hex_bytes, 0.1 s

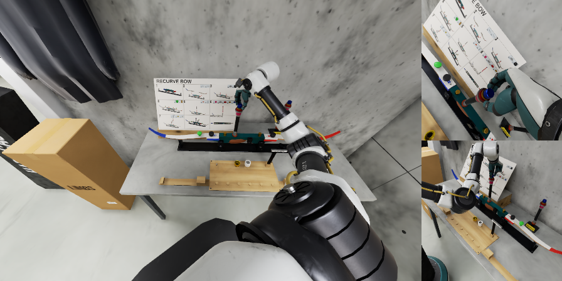R 157 415 636, 0 100 0, -36 0 93, 30, tips 15 24 125, 24 70 125, 6 69 125, -10 40 66, -21 39 59. Base. Head -34 47. Camera 756, 0 73 68, 100 0 0

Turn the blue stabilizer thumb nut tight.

8067FF7FD800800800AFC800800800800800800800800800800800800800800800800800800800800
